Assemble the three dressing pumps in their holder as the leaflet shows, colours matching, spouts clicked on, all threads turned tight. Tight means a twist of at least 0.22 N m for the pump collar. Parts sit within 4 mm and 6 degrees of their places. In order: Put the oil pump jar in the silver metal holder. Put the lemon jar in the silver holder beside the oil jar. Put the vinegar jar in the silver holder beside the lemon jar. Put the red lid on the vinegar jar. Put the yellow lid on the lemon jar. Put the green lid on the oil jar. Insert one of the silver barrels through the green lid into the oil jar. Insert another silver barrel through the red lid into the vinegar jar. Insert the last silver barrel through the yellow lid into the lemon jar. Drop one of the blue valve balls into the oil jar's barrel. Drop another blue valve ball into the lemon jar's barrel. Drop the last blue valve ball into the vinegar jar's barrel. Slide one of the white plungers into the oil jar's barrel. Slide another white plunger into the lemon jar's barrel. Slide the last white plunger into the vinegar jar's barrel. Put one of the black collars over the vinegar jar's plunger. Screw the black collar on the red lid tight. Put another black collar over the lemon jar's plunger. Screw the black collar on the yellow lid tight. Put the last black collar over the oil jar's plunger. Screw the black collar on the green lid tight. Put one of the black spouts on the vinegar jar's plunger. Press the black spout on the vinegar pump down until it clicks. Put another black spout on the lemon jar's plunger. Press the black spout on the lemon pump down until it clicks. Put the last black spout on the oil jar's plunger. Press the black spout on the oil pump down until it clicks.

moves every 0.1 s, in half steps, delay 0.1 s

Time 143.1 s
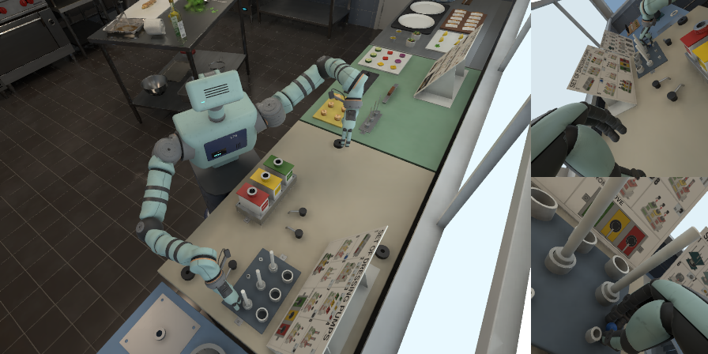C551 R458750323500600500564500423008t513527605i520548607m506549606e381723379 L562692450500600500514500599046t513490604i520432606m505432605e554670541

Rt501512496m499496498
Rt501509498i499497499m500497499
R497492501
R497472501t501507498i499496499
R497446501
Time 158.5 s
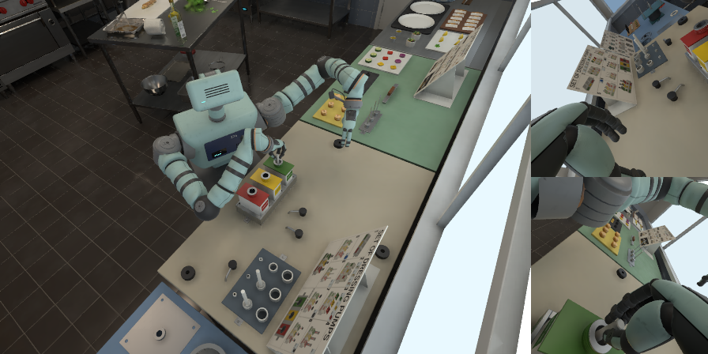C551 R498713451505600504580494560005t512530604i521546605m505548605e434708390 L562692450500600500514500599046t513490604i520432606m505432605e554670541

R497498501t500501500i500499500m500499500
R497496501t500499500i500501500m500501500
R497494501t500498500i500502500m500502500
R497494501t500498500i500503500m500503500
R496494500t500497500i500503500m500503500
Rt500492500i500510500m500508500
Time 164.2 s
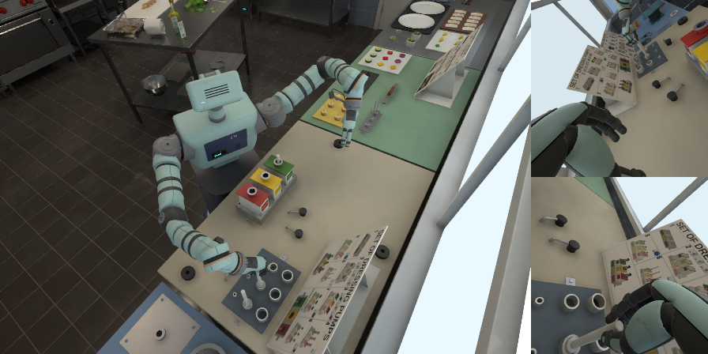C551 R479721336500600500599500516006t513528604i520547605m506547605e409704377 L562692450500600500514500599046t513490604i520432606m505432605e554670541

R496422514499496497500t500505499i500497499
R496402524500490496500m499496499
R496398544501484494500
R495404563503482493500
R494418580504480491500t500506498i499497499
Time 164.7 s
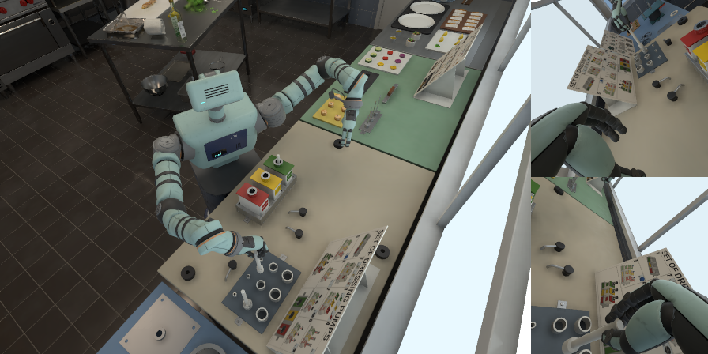C551 R480698344504600500597496525005t513529604i520547605m505546605e410693378 L562692450500600500514500599046t513490604i520432606m505432605e554670541

R496430592505476489500t500507498
R494442600507472488500t500508497m500496498
R495454604507470488500i499496499
R495466609510468487500t500507498
R495474613512466488500e508524501
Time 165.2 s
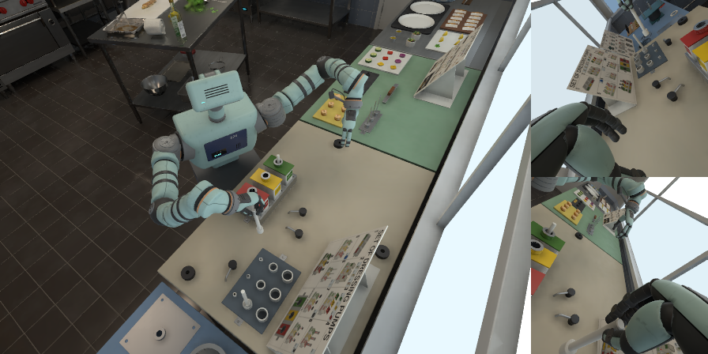C551 R479682370514599506587485547004t513530604i520547605m505546605e406690377 L562692450500600500514500599046t513490604i520432606m505432605e554670541

R495484613512466488500
R497490614512466488500
R497496614513468490500
R497500614512472492500
R497504610511476494500e532538512
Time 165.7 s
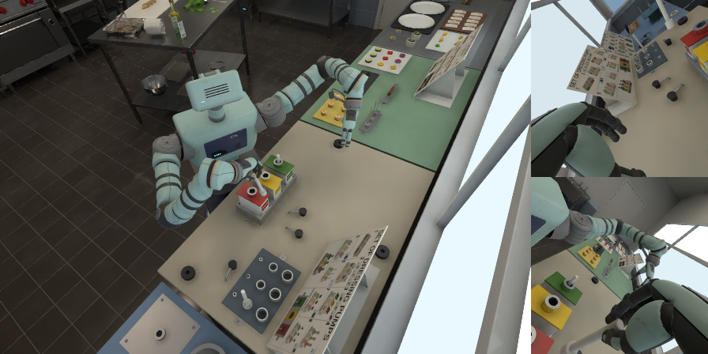C551 R479679405521596521565471570004t513529604i520546605m505546605e410699378 L562692450500600500514500599046t513490604i520432606m505432605e554670541

R495510602509482495500
R497522584506490496500
R496532561
R496532535
R497526516
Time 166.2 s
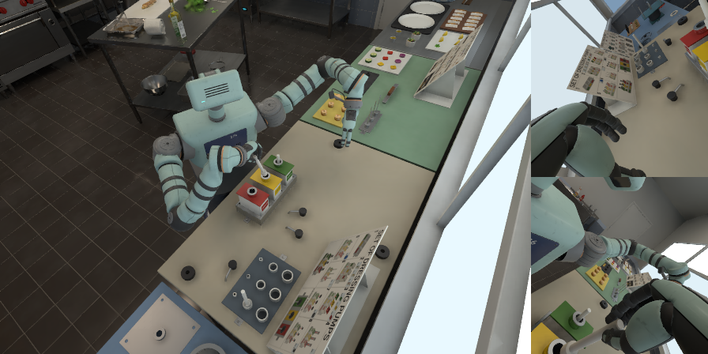C551 R479686425521594526558466574005t513529604i520546605m505546605e415708380 L562692450500600500514500599046t513490604i520432606m505432605e554670541

R498514506t500506498i499497499m500497499
Rt500505499i499498499
hold
hold
R497502501506498496500
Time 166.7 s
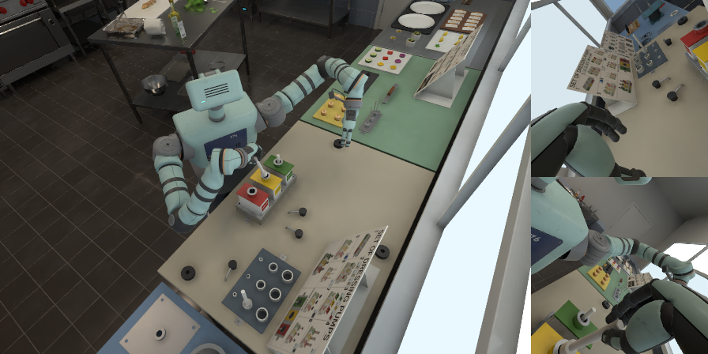C551 R479688425521594527558466574005t513529604i520547605m505547606e415710380 L562692450500600500514500599046t513490604i520432606m505432605e554670541

R497506501512498492500
R497506501509500495500
R496504500
R496504500
R496502500
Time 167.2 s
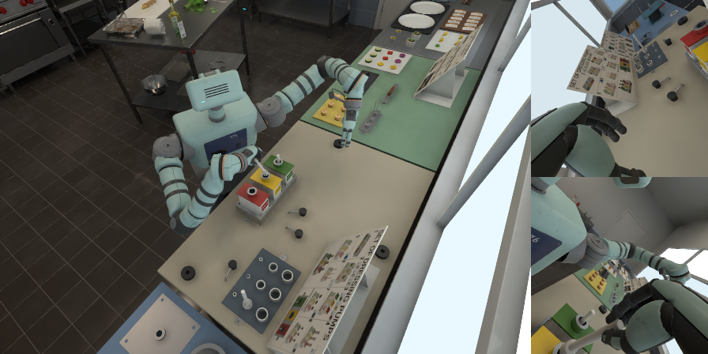C551 R479690425524592532556460572005t513529604i520547605m505547606e414716381 L562692450500600500514500599046t513490604i520432606m505432605e554670541

R498500504497500503500
R503498508491500507500
R507496514485500509500
R511494520484500513500e523460501
R512496523483500514500
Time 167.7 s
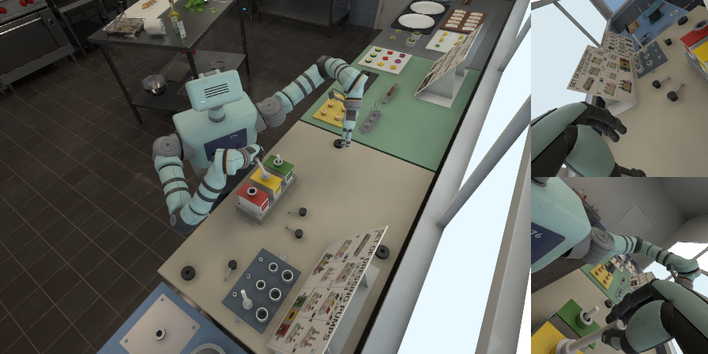C551 R481690428517596523559472576005t513529604i520547605m505547606e417709381 L562692450500600500514500599046t513490604i520432606m505432605e554670541

R512498523482500512500
R513500521485500511500t499505498
R511502520486502512500
R508504517488502508500
R506504511491500505500
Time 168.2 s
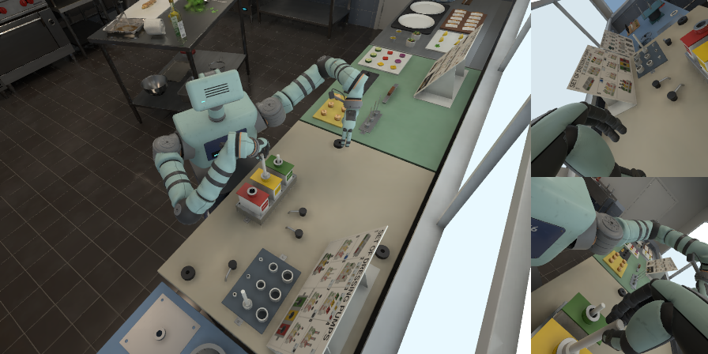C551 R485692433506599509561490578005t513529604i520547605m505547606e423698382 L562692450500600500514500599046t513490604i520432606m505432605e554670541

R501500507495500502500
hold
R496498500500500500500
hold
R497500501
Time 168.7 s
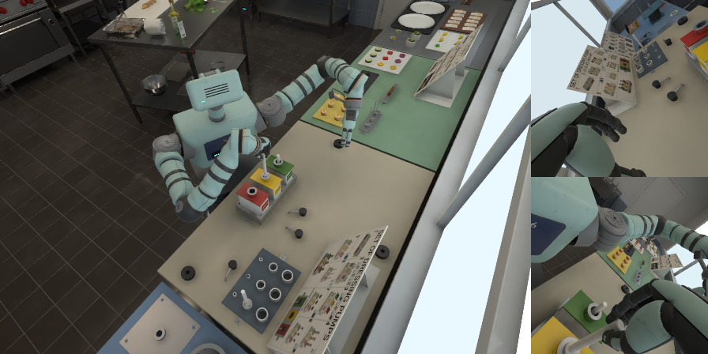C551 R485692433504600506561492579005t512529604i520547605m505547606e424697383 L562692450500600500514500599046t513490604i520432606m505432605e554670541

R497514501
R497532501
R497550501
R497562501e498558504
R497560501497500501500e498558506
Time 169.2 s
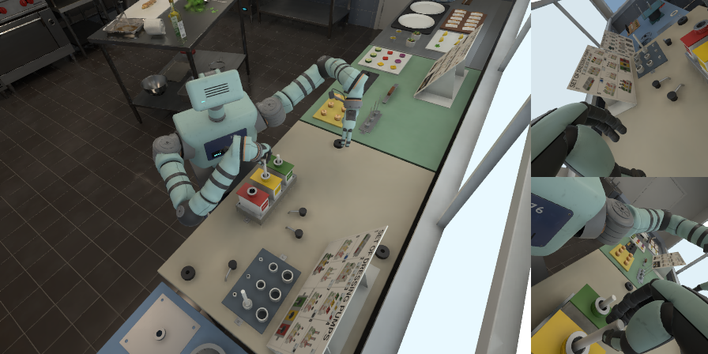C551 R486702433504600506561492579005t512529604i520547605m505547606e423703383 L562692450500600500514500599046t513490604i520432606m505432605e554670541

R499552502t500506498
R499536502m500496498
R497522503
R496510500
hold
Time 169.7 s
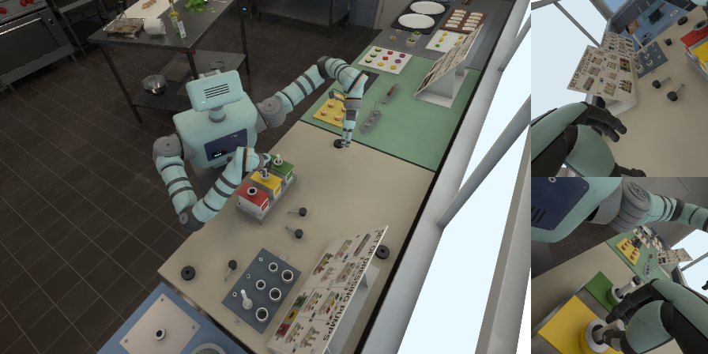C551 R486713433504600505561494579005t513529604i520547605m505546605e421715384 L562692450500600500514500599046t513490604i520432606m505432605e554670541

R497496501
hold
Rt500505499m500497499
R497498501t500502500i500499500m500499500
Rt500499500i500501500m500501500
Rt500499500i500502500m500501500
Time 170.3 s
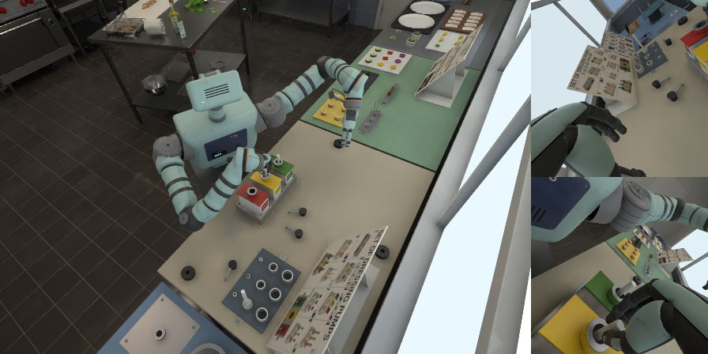C551 R486713433504600505561494579006t513528604i520547605m505547606e421715384 L562692450500600500514500599046t513490604i520432606m505432605e554670541

R497496501t500498500i500502500m500502500
R497494501t500498500i500503500m500503500
Rt500494500i500507500m500507500
Rt500492500i500510500m500511500
R497496501t500494500
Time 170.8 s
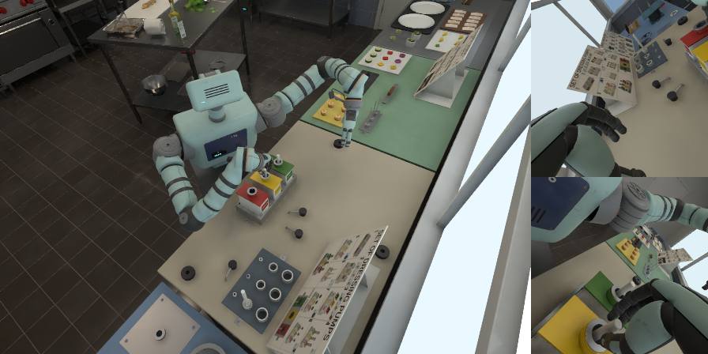C551 R486713433503600505561494579017t512524604i520553605m505553606e421714384 L562692450500600500514500599046t513490604i520432606m505432605e554670541

hold
hold
R496474500t500499500i500502500
R495452496500502500500t500499500m500501499
R492446468500516500500
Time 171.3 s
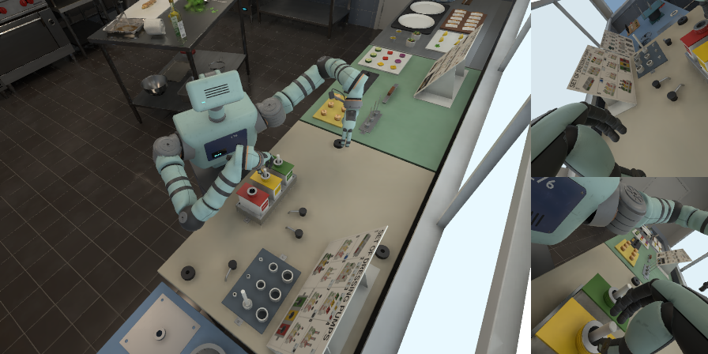C551 R486708433503600505562494578029t512519604i520560605m505560605e422710383 L562692450500600500514500599046t513490604i520432606m505432605e554670541

R487450438499530502500e465464481
R481472407499538502500e448484478
R479500387497540501500e435506479
R478516379497542501500
R479518380497544501500
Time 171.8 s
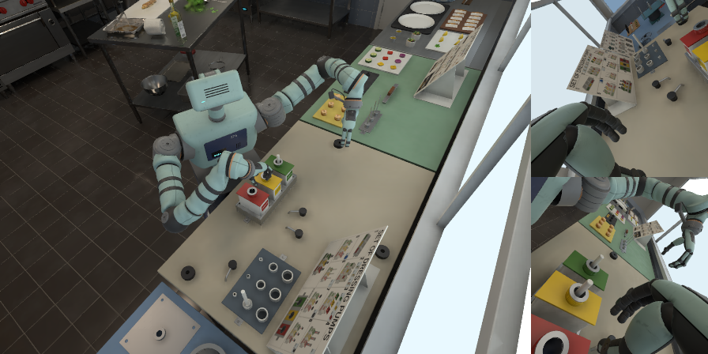C551 R481704406504600503585495552030t512519604i520561605m505561605e406706377 L562692450500600500514500599046t513490604i520432606m505432605e554670541

R479516380497546501500
R479514380497550501500e455512494
R478512378497554501500e464510498
R478510378497558503500e470500498
R478506378498560504500e477492497
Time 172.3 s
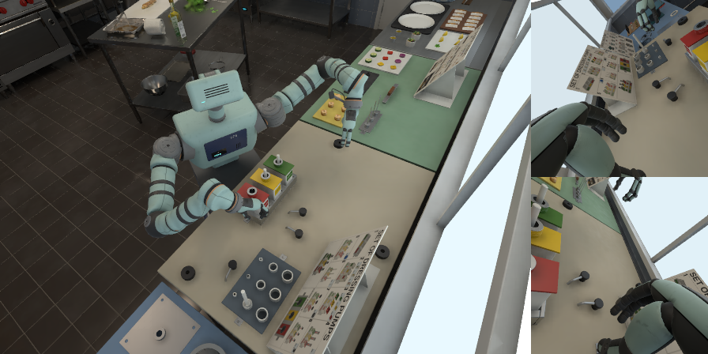C551 R476708372503600501600497505030t512519604i520561605m505561605e394708376 L562692450500600500514500599046t513490604i520432606m505432605e554670541

R478504378498560504500e488492497
R480504378497558503500
R481504381497554501500
R482502390497546501500
R481502401497536501500
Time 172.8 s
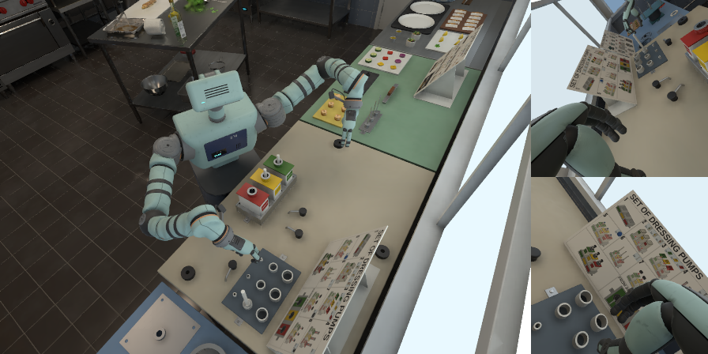C551 R471709338501600501589500455030t512519604i520561605m505561605e394704375 L562692450500600500514500599046t513490604i520432606m505432605e554670541

R485502418497524501500
R489502434496516500500
R492500453496512500500
R494498469
R496500485497502501500
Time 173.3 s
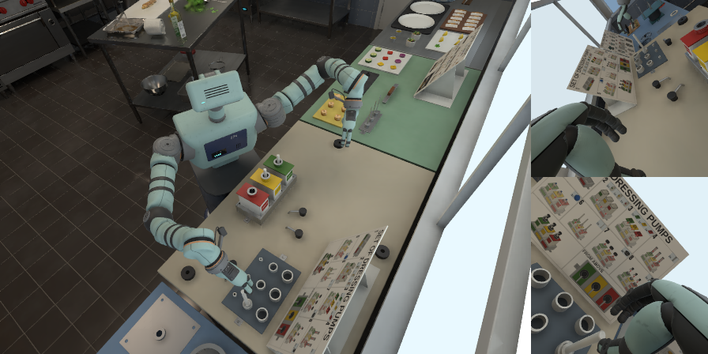C551 R468710321500600501582500442030t512519604i520561605m505561605e399700375 L562692450500600500514500599046t513490604i520432606m505432605e554670541

hold
hold
hold
R499508502t500503500i500497500m500498500
R499520502t500504500i500495500m500496500
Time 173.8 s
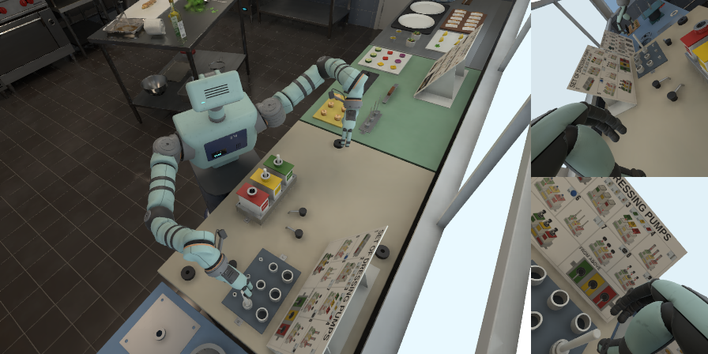C551 R468711321500600500582500442029t512519604i520560605m505560605e399701375 L562692450500600500514500599046t513490604i520432606m505432605e554670541

R499532502
R498538504i500499500m500500501
R498532504t501506499i500498499m500498499
R497524501t501500500i500499500m500499500
R497512501t500503499i500497499m500498499
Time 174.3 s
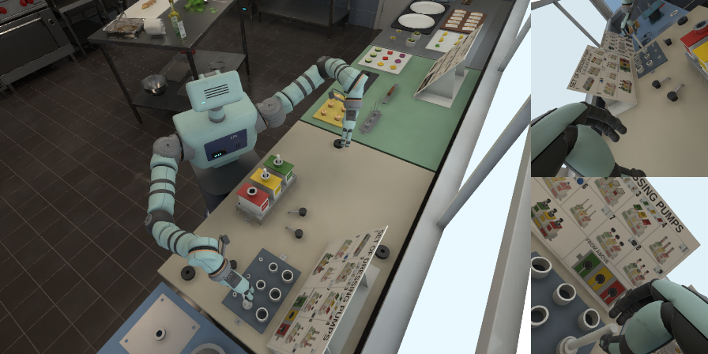C551 R469721321500600500582500442019t513525604i520555605m505557605e397706375 L562692450500600500514500599046t513490604i520432606m505432605e554670541

R497500503500502500500t500505499i500496500m500497500
Rt500499500i500501500m500501500
Rt500502500i500499500m500499500
R497498501t500499501i500499500m500498500
Rt500502501i500497501m500496501
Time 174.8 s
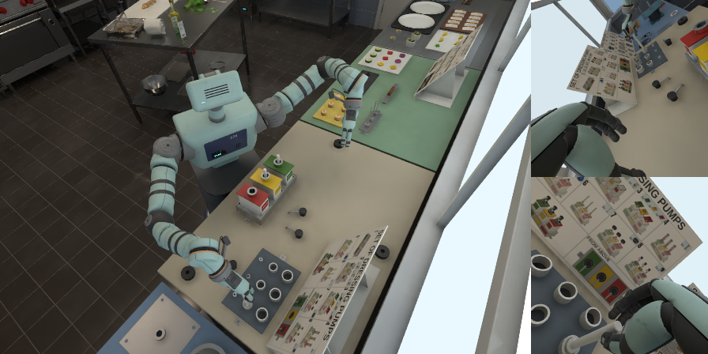C551 R469721321500600500581500441015t513527604i520553605m505555605e397707375 L562692450500600500514500599046t513490604i520432606m505432605e554670541

R497500501t500502501i500497501m500496501
Rt500504500i500495500m500496500
Rt500505500i500494500m500495500
Rt500505500i500494500m500495500
Rt500499500i500499500m500495500
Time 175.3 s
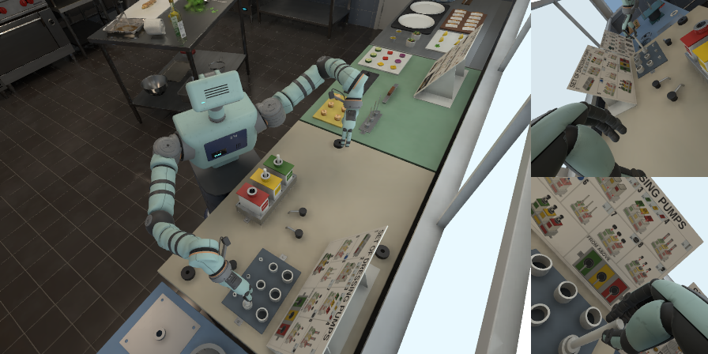C551 R469721321500600500581500441007t513529605i520548606m505549606e397707375 L562692450500600500514500599046t513490604i520432606m505432605e554670541

Rt500504499i499497499m500499499
Rt501509497i499496498m500498498
R497496501t500508497i499497498m500499498
R497476503
R498450506499498497500
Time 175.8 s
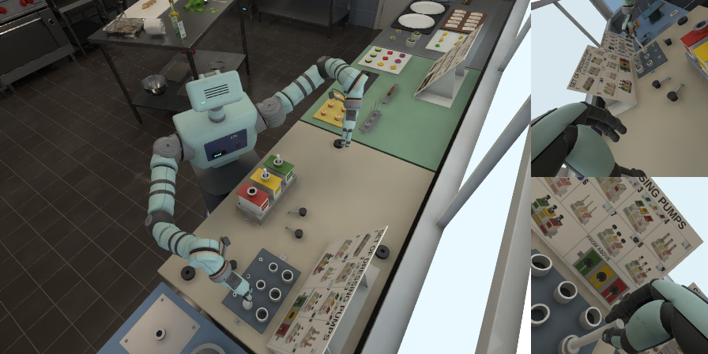C551 R469720321500600500581500441005t513530604i520547605m505549605e397706375 L562692450500600500514500599046t513490604i520432606m505432605e554670541

R497422512499492497500
R495402522497484497500m500497499
R495398543496476494500t501506499
R493404562497470492500
R490418579497464492500t502507498
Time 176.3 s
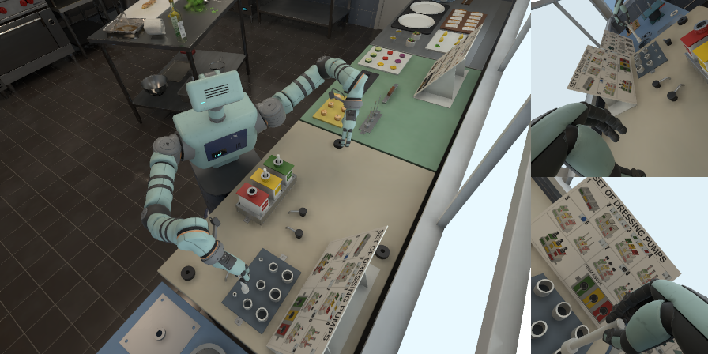C551 R469698328504600498589495454005t512530604i520547605m506549605e398697375 L562692450500600500514500599046t513490604i520432606m505432605e554670541

R489430591498460490500t502508497i499496499m500496498
R490442600498456488500
R490454605499450487500
R490464609502446486500
R491474612503442484500e498522499
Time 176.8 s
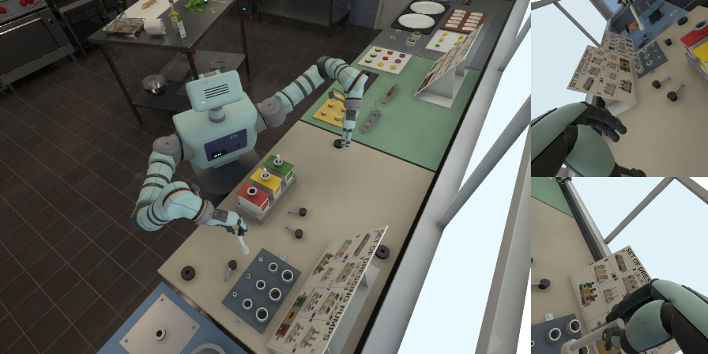C551 R467681357517598499598483499005t513531604i520548606m506549605e390694375 L562692450500600500514500599046t513490604i520432606m505432605e554670541

R491484612504440485500e506530501
R491492612506442485500e508530501
R491496613507448488500e513530501
R491500613508454491500
R491506607508460492500
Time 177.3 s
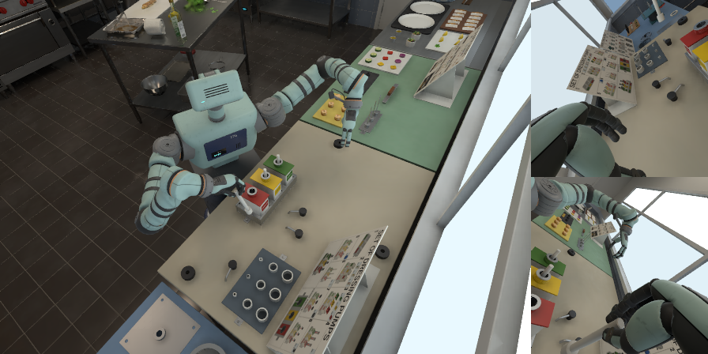C551 R465679388527595513584470546005t513531604i520548606m506549605e392702375 L562692450500600500514500599046t513490604i520432606m505432605e554670541

R492510601507468494500
R493520582506482496500
R496530561e508540506
R495532537e506538507
R496526515
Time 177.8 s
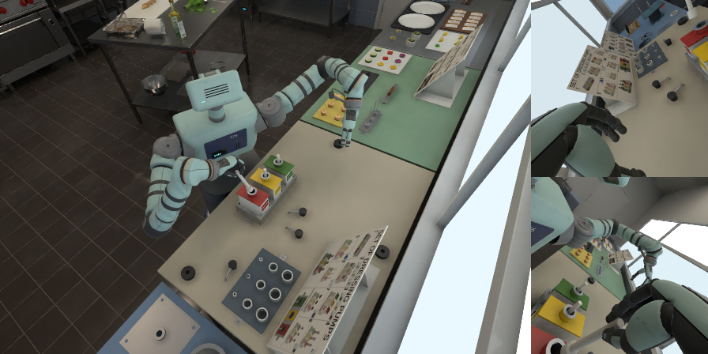C551 R464686408528594519575466556005t513531604i520548606m506549605e394710376 L562692450500600500514500599046t513490604i520432606m505432605e554670541

R498514506
Rt500507498
hold
hold
R497502501506498496500
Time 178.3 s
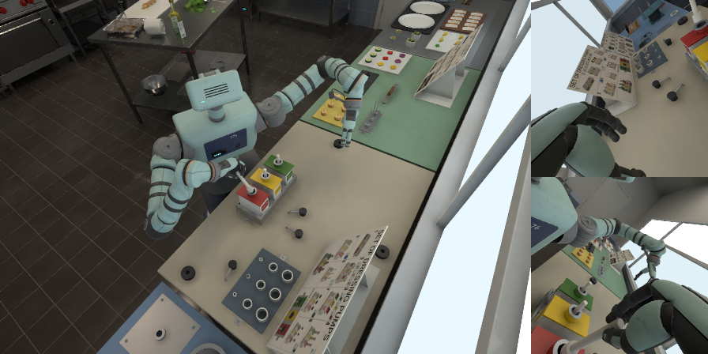C551 R464688409528594520575466556005t513530604i520547605m506549605e394712376 L562692450500600500514500599046t513490604i520432606m505432605e554670541

R496508500512498492500
R496508498509500493500
R496506498
R496504500
R495502502497500501500
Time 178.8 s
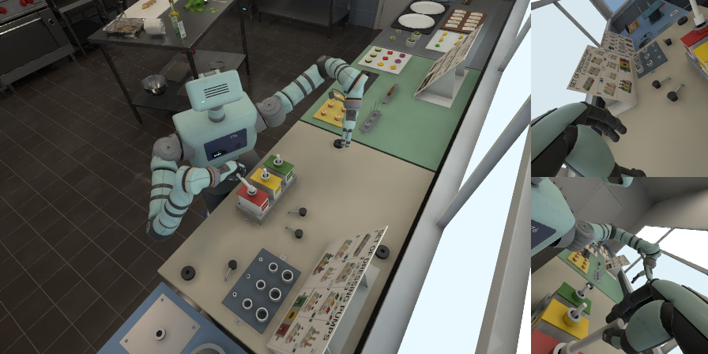C551 R464690408531591526573459555005t513530604i520547605m506549605e393718378 L562692450500600500514500599046t513490604i520432606m505432605e554670541

R498500504496500505500
R506498507493500510500
R511496511490500513500
R515494515487500516500
R519496517486500518500
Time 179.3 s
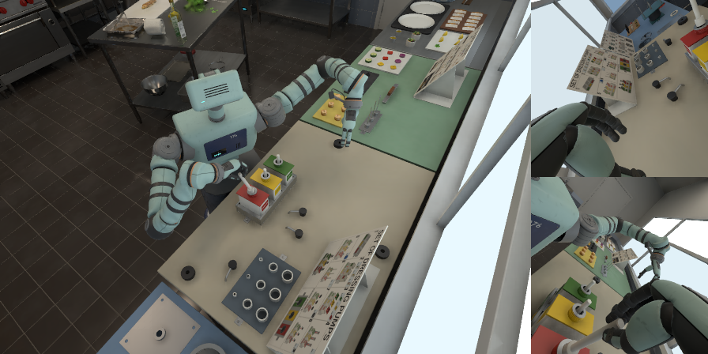C551 R466691410523595520576469557005t513530604i520547605m506549605e394713376 L562692450500600500514500599046t513490604i520432606m505432605e554670541

R519498517487500516500
R517500516487500514500
R513502514490500513500
R512502514491502511500
R509504510492502508500
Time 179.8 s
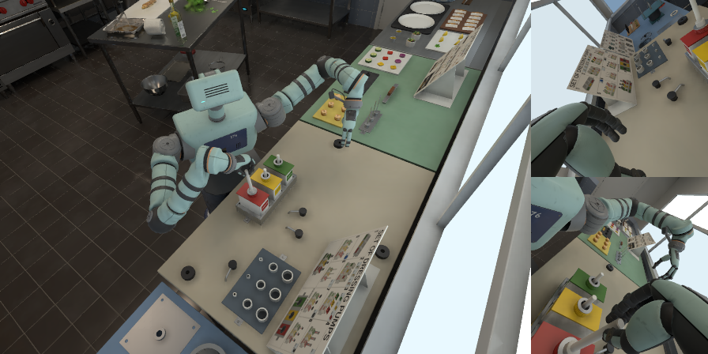C551 R472692414507599507580490559005t513530604i520547605m506549605e402699376 L562692450500600500514500599046t513490604i520432606m505432605e554670541

R502502505496500505500
hold
hold
R497514503501500498500e504526502
R498534504
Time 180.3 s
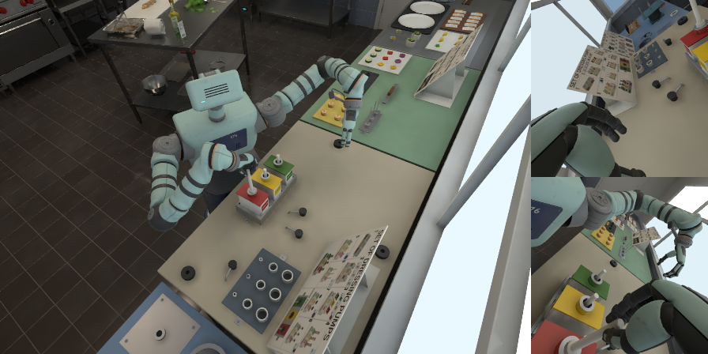C551 R472694415505600506580492560005t513530604i520547605m506549605e403700376 L562692450500600500514500599046t513490604i520432606m505432605e554670541

R499552502
R497562501
R497560501
R497552501e496550509
R497536501498500499500e499538508
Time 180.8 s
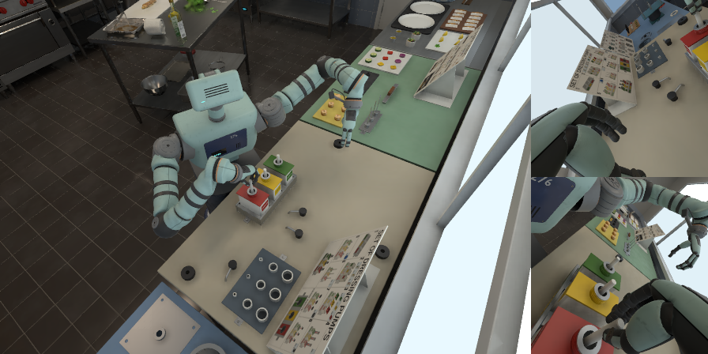C551 R472710415505600506580492559005t513530604i520547605m506549605e401714377 L562692450500600500514500599046t513490604i520432606m505432605e554670541

R497522501e500524504
R497508503e501510503
R497500501
hold
hold
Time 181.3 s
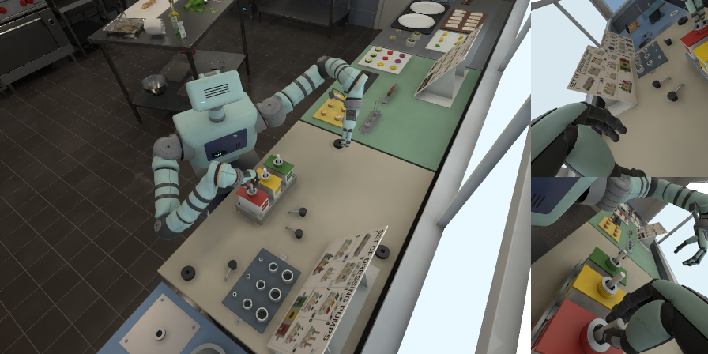C551 R472713415506600505580492560005t513530604i520547605m506549605e400717378 L562692450500600500514500599046t513490604i520432606m505432605e554670541

R497498501t501506498i500497499m499497499
R497500501t500502500i500499500m500499500
R497498501t500499500i500501500m500501500
R497494501t500499500i499501500
R497492501t500498500i499502500m500502500
Rt500497500i500503500m500503500
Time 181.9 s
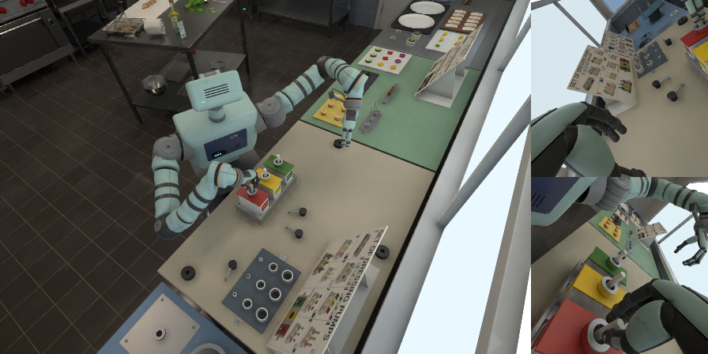C551 R473713415506600505580492560008t513529604i520549606m506550605e400717378 L562692450500600500514500599046t513490604i520432606m505432605e554670541

Rt500494500i500507500m500506500
Rt500492500i500510500m500508500
Rt500493500
hold
hold
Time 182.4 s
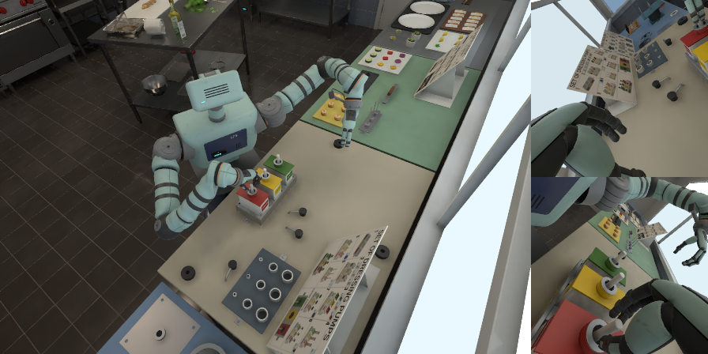C551 R473713415506600505580492560026t513520604i519559606m506559605e400717378 L562692450500600500514500599046t513490604i520432606m505432605e554670541

R497474501t500497500i501502500m500503500
R493452497500504500500t500492500i501508500m500508500
R473450476499524502500t500486500i500513500m500513500
R450458450499544502500t500483500i500516499m500516500e429462487
R428484428499556502500t500487500i500512499m500513500e399484496
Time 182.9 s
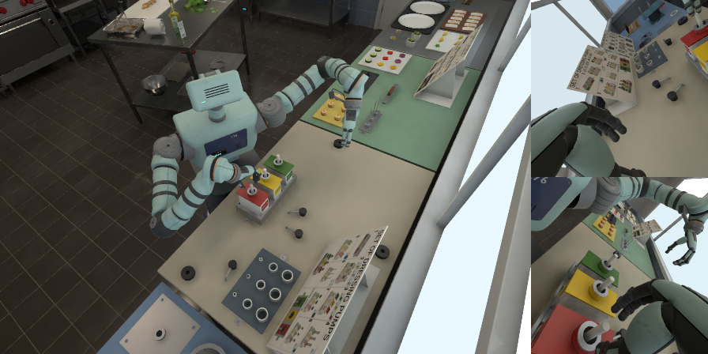C551 R470705412505600504585493553042t512512605i520567606m506567605e397709376 L562692450500600500514500599046t513490604i520432606m505432605e554670541

R417510414499562502500t500492500e379502507
R413518408499566502500i500503500e377502519
R415518409498570504500e383496529
R418516413498576506500e394486535
R420518413499580506500e406478538
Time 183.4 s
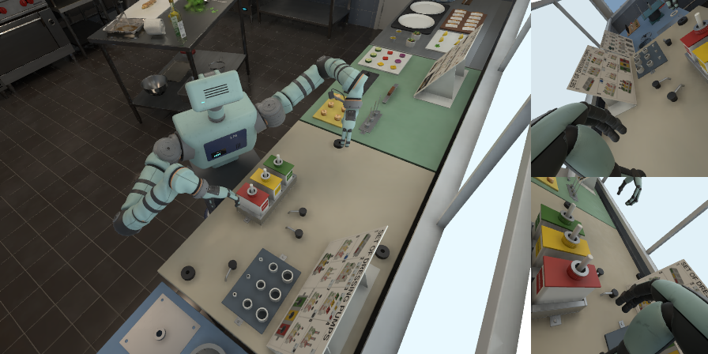C551 R447707386505600501599495488068t512499605i520580605m506580605e360706381 L562691450500600500514500599046t513490604i520432606m505432605e554670541

R422524417500582504500e420476540
R424532418500580504500e433480539
R425550420500572504500e445496537
R430566424500564504500e455510533
R439572435499550502500e469522528
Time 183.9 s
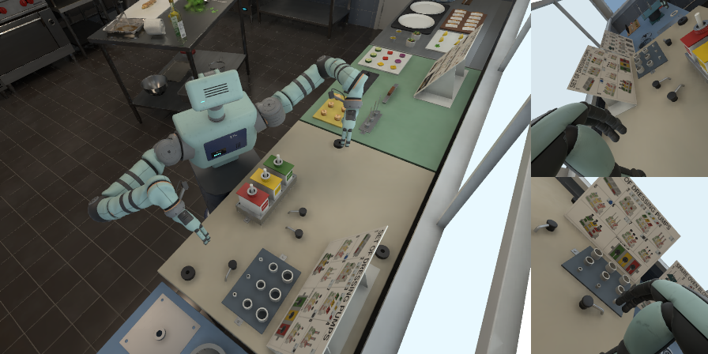C551 R428716365502600500570499428068t512499605i520580605m506580605e343703390 L562692450500600500514500599046t513490604i520432606m505432605e554670541

R447572445499536502500e477534523
R459566459499524502500
R470554470499516502500
R478540480499510502500
R484526487
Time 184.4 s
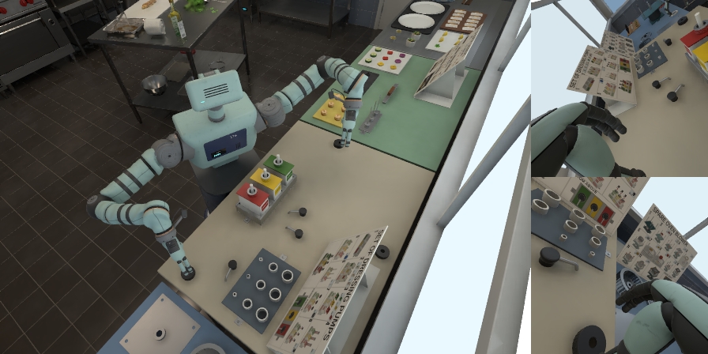C551 R414735350500600500543500410068t512499605i520580605m506580605e336711397 L562692450500600500514500599046t513490604i520432606m505432605e554670541

R492514494500502500500
hold
R499498502
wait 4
R501496503
hold
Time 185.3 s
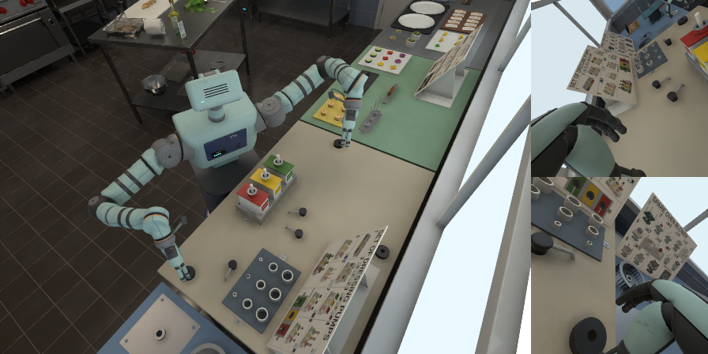C551 R413738349500600500541500409068t512499605i520580605m506580605e336712398 L562692450500600500514500599046t513490604i520432606m505432605e554670541

hold
hold
R497510501t500504500i500494500m500495500
R499526502497500501500
R499536502t500504500i500496500
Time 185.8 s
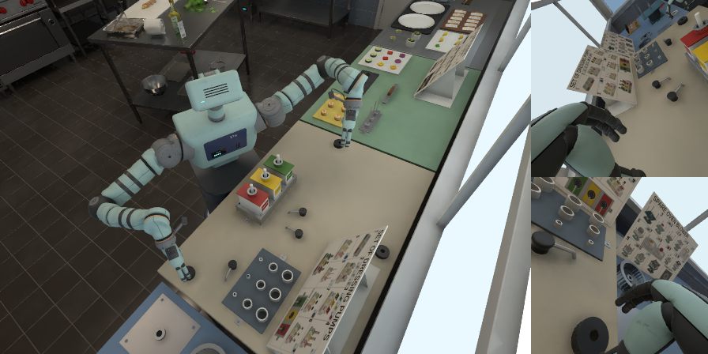C551 R413741349500600500542500409061t513502605i520575605m506576605e336714398 L562692450500600500514500599046t513490604i520432606m505432605e554670541

R499542502i500498500
R499536502t500511500i500494500m500495499e504534506
R499526502t500502500i500499500m500499500
R499514502t500499500i500502500
hold
